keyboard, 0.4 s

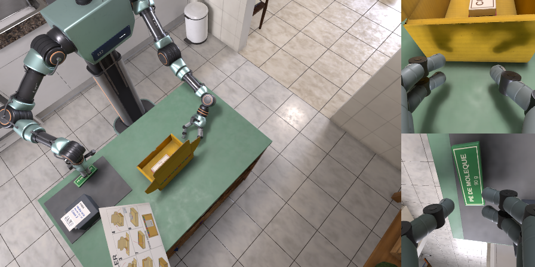R -588 1135 321, -28 96 -3, 69 18 -70, 31, tips 0 -24 145, 12 23 147, -12 23 147. L -78 1206 506, -46 52 -72, -77 16 61, 50, tips 0 34 146, 12 -33 146, -12 -34 147. Base. Camera 1251, -1 91 41, 100 1 0

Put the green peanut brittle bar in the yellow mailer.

R> a5 f8 s1 i2 q1 l2 z15 thumb 0 -11 0 index 0 10 1 middle 0 11 1 L> x1
